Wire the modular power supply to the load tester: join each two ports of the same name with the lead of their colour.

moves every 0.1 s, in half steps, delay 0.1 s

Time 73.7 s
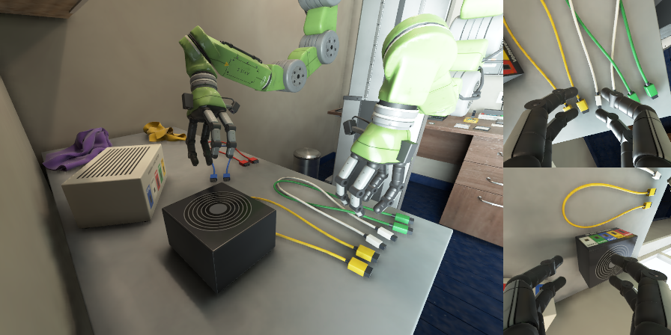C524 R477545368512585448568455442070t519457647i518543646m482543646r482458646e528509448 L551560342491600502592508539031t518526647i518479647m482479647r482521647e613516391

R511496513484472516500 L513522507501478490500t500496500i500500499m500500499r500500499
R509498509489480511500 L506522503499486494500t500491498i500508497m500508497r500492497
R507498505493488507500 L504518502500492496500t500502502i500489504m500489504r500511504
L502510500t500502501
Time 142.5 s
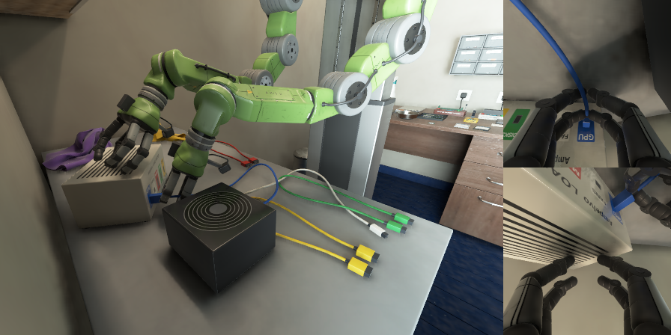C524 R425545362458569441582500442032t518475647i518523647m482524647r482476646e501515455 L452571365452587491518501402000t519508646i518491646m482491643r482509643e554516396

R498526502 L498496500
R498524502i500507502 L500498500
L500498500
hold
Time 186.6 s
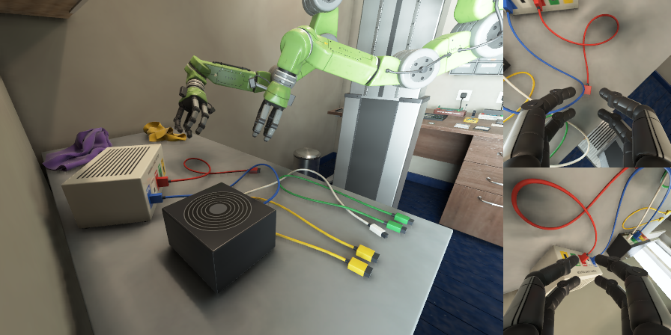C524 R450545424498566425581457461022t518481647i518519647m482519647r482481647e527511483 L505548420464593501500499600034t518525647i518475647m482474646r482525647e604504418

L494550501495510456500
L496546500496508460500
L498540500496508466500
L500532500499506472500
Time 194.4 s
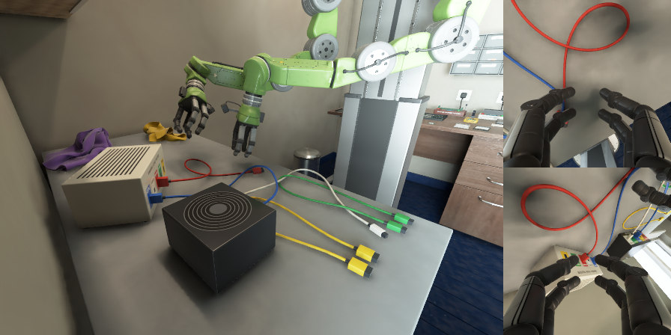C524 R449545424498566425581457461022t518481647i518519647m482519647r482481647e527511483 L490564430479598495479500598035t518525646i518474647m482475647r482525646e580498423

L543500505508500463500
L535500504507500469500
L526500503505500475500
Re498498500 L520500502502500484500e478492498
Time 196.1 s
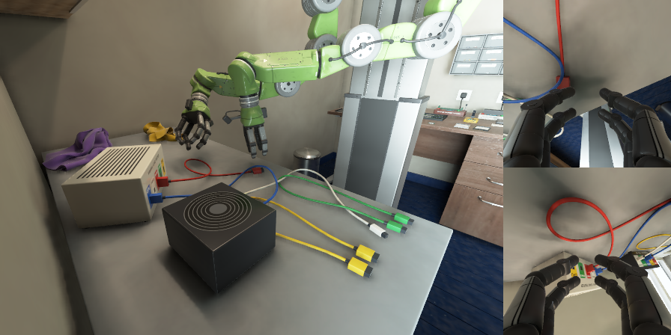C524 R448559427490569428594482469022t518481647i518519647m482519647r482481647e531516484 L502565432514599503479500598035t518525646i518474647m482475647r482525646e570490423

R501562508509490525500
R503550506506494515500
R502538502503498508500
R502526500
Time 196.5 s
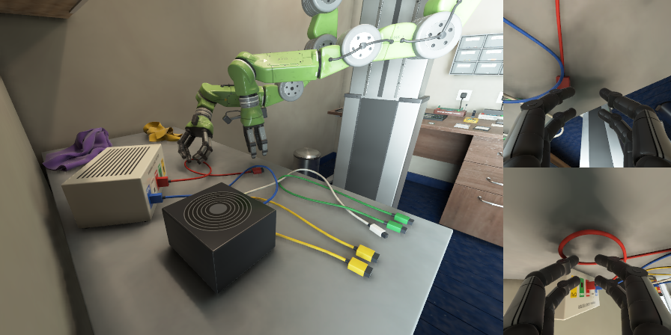C524 R448571428484570431597499476022t518481647i518519647m482519647r482481647e534520484 L502565431514599503479500598035t518525646i518474647m482475647r482525646e570490423

R502518500500500502500
R494508503
R487504505
R475504509
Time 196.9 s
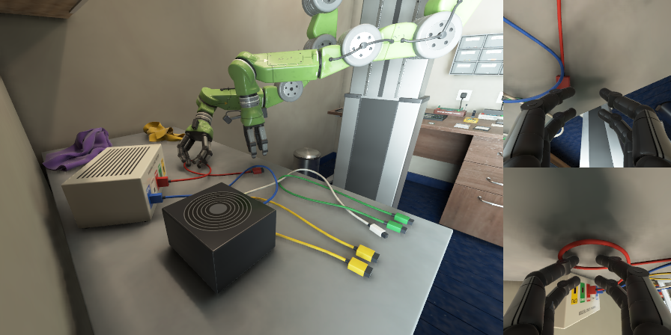C524 R447574429483570431597500476024t518481647i518521647m482519647r482481647e533521484 L502565432514599503479500598035t518525646i518474647m482475647r482525646e570490423

R465504512i500497499
R461504514i500496499
R463504512
R469504511
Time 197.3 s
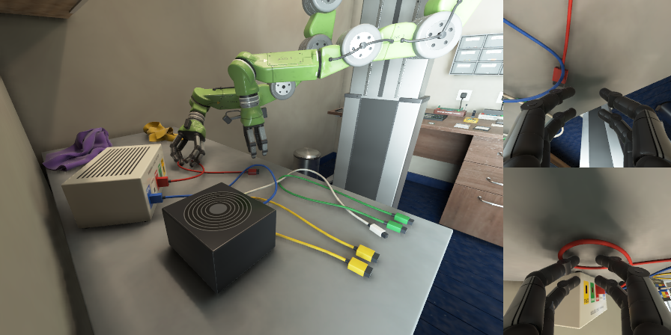C524 R439574431484570431597499476022t518482646i518520646m482519647r482481647e526519484 L502565431514599503479500598035t518525646i518474647m482475647r482525646e569490423

R475504509i500497500
R483504508
R489504505t501498500
hold
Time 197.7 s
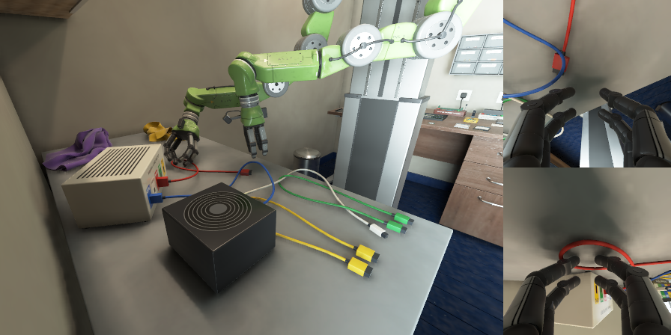C524 R434574432483570431597499476021t518482646i518519646m482519647r482481647e520516484 L502565431514599503479500598035t518525646i518474647m482475647r482525646e570490423

hold
Rt500497501
hold
R502504502
R499504508
R496504517t500498501
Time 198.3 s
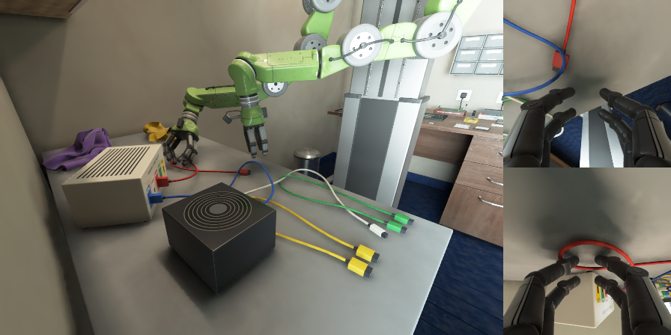C524 R433574433483570431597500476022t518481646i518519646m482519647r482481647e519516484 L502565431514599503479500598035t518525646i518474647m482475647r482525646e570490423

R491504529
R486504540
R485504544
R485504544502500500500i500499501
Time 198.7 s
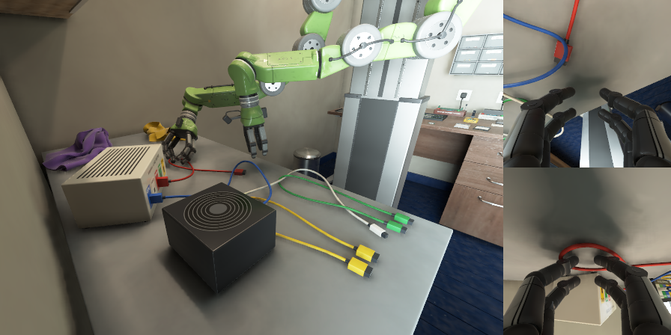C524 R431574438483570431597500476021t518481647i518518646m482519647r482481647e517515486 L502565431514599503479500598035t518525646i518474647m482475647r482525646e570490423

R488504538t501498501
R491504531i500500501
R496504523
R498506516
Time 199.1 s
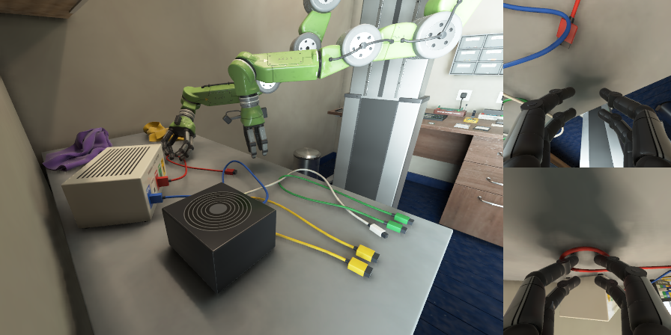C524 R427574445483570431597500476022t519480647i518518647m482519647r482481647e513513488 L502565431514599503479500598035t518525646i518474647m482475647r482525646e570490423

Rt500499500
Ri500499499
R504506504
hold
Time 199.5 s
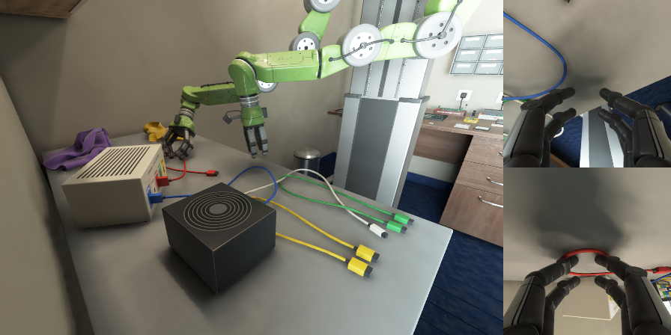C524 R426574447483570431597500476023t519480647i518519647m482519647r482481647e512513489 L502565431514599503479500598035t518525646i518474647m482475647r482525646e570490423

hold
hold
R506492499 L502482500502508502500
R510478495502502498500t501500500 L504466496505518506500
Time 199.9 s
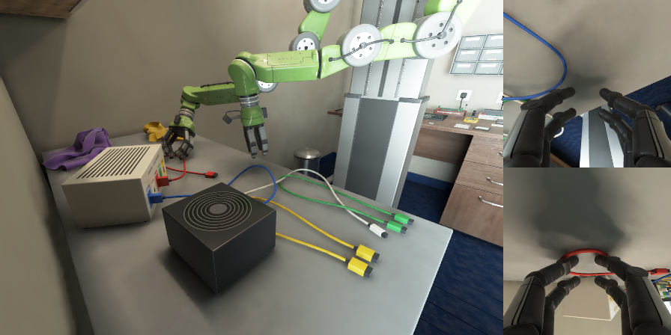C524 R426574447483570431597500476022t518481647i518519647m482519647r482481647e512513489 L502565431514599503479500598035t518525646i518474647m482475647r482525646e570490423

R513462487503506494500 L508462479505532511500
R518454482505508487500i500501500 L516470460506546515500
R524450477504512483500 L518478446506556517500
R527454473506518479500t499500500 L517484438504562520500
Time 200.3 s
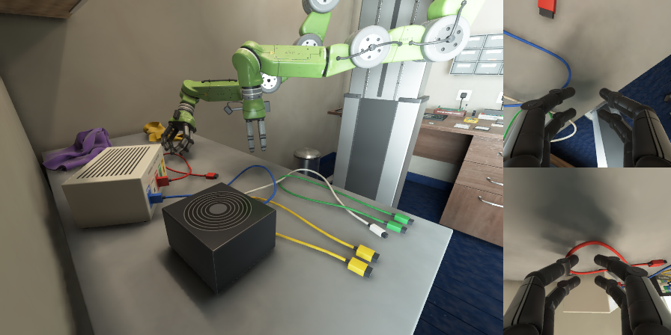C524 R428568445484573433596496472022t519481647i518518646m482519647r482481647e515513488 L503559427507600504502496600035t518525646i518474647m482475647r482525646e576492420

R535472468509524473500 L515488436502564520500e543536473
R538486464512528466500 L515488436500566520500e542538475
R542494463514532466500 L517488436498564520500
R542494465514534466500 L517486434496564521500
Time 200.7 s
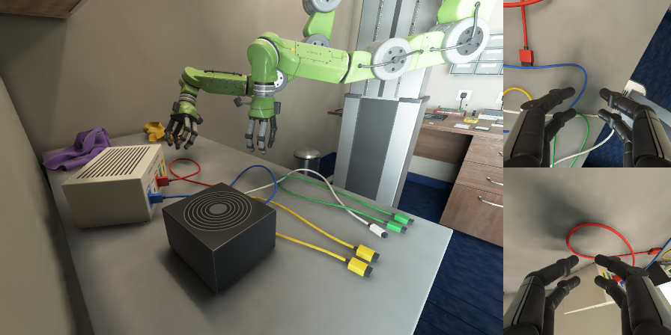C524 R435562439488580441587480455023t518481647i518519647m482519647r482481647e520512484 L506556414494600506547498588035t518525646i518474647m482475647r482525646e587499415

R544496465515536468500 L517488434494564523500
R542494465517536468500 L517488436492564523500
R544496465517536470500 L517488436488564523500
R542496463517538472500 L517486436486564524500
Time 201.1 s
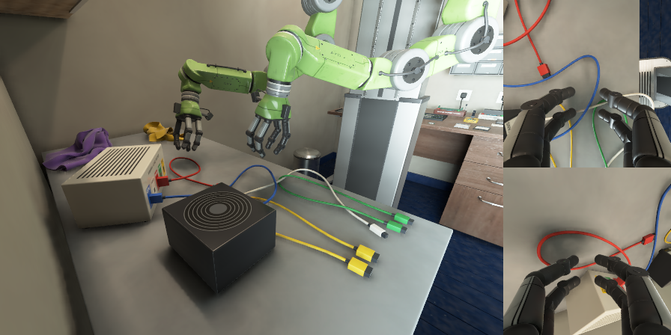C524 R444561432494588453566469432023t518481647i518519647m482519647r482481647e523509479 L508553400481598508581511557035t518525646i518474647m482475647r482525646e595505410

R544498463519538474500 L517488436484562524500
R542496465519538476500 L517488436483562524500
R544498465519540476500 L517488436481560524500
R544498465520540478500 L517486436479560524500
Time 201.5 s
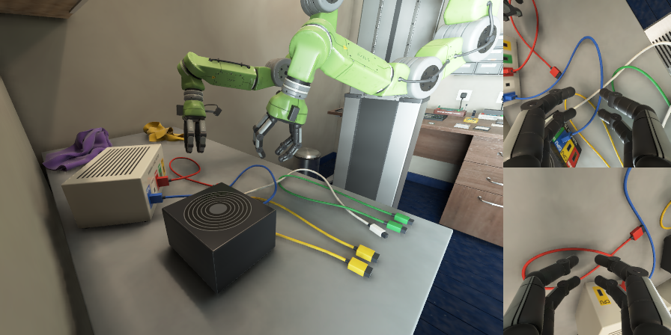C524 R453561425500594467538469413023t518481647i518519647m482519647r482481647e525506474 L511550386468594510594531513035t518525646i518474647m482475647r482525646e602509407

R542496465520540480500 L517488436477560525500
R540496465520540482500 L515488436475558525500
R539498468520538484500 L515488436473556527500
R535498470521534486500 L515488436471556527500
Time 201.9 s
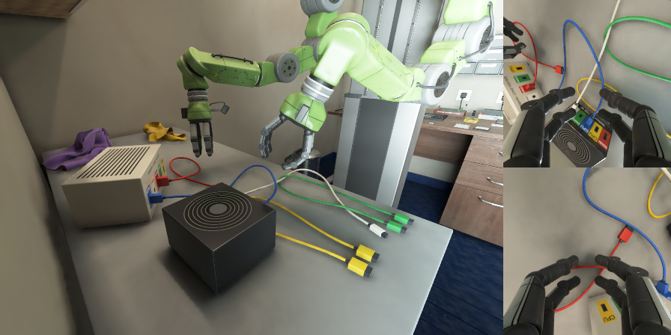C524 R462561417506598480506480402023t518481647i518519647m482519647r482481647e525502468 L514548372456589512583546467035t518525646i518474647m482475647r482525646e606512404

R529502475517530490500 L516488442470550523500
R524506481515526492500 L514488448472544521500
R519512488511520495500 L511490457476536519500
R513512491510516495500 L510492465480530516500
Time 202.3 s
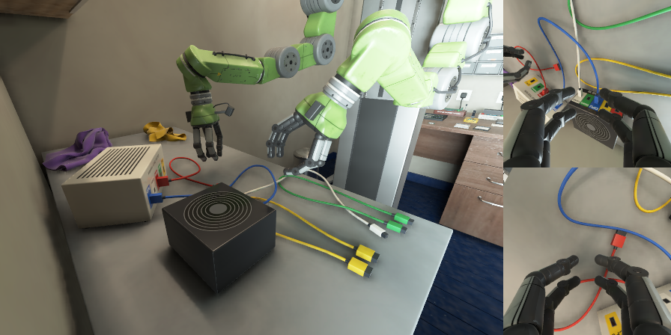C524 R468562412511599492482494402023t518481647i518519647m482519647r482481647e524498463 L517545360445582513554547431035t518525646i518474647m482475647r482526646e608515400

R510516495506512495500 L507494475485522512500
R504514498504506498500 L504494483491514507500
R502510502502502500500 L503498494494506503500
hold
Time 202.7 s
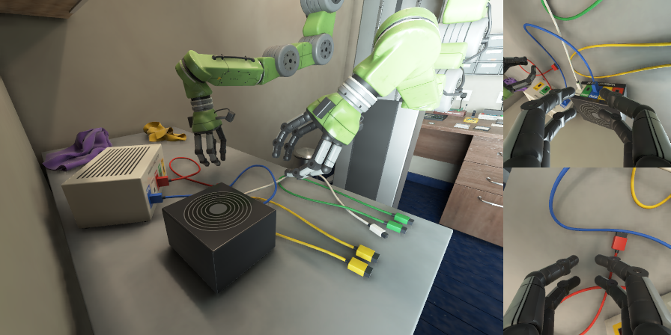C524 R470565411514599496473500404023t518481647i518519647m482519647r482481647e523497460 L518544353440579514537543418035t518525646i518474647m482475647r482526646e608515397

hold
hold
hold
L502500500
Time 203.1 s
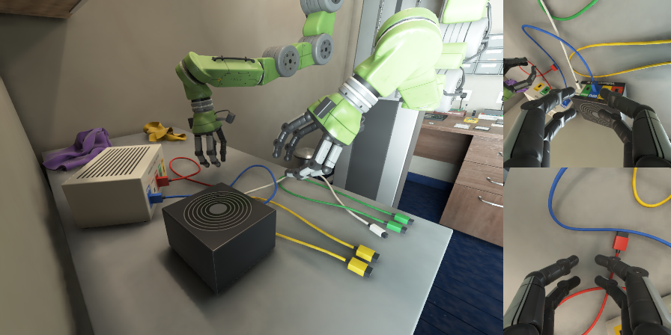C524 R470565411514599496473500404023t518481647i518519647m482519647r482481647e523498460 L518544353440579513536542417035t518525646i518474647m482475647r482525646e609515397

R505496493500502500500t500495500i500505500m500505500r500494500 L508500495
R512492481498506500500t500494500i500506500m500506500r500493500 L517498486
R518486466498508502500 L526498477
R527480451498512502500m500503500 L533500468
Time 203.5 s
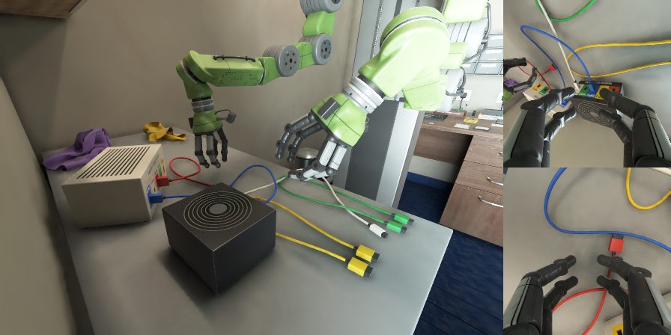C524 R471565408513599495470499405032t518476647i518524647m482523647r482476647e523497459 L520544351440579513537542417035t518525646i518474647m482475647r482525646e609515397

R532478440496514500500 L536500464
R533480438496514500500 L536498464
R530488444496514500500 L533498468
R524500459498512500500 L529498473
